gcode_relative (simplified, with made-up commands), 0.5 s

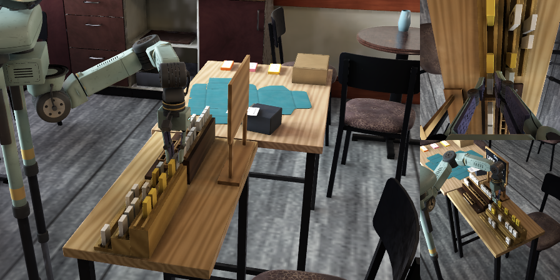R 592 -310 129, 0 0 -100, -91 40 0, 19. Base. Camera 438 -1716 852, 16 89 -43, 98 -18 0

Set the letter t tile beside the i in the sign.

G91 G1 X0.0 Y0.0 Z-0.4 A0.0 B0.0 C0.0 S9.6
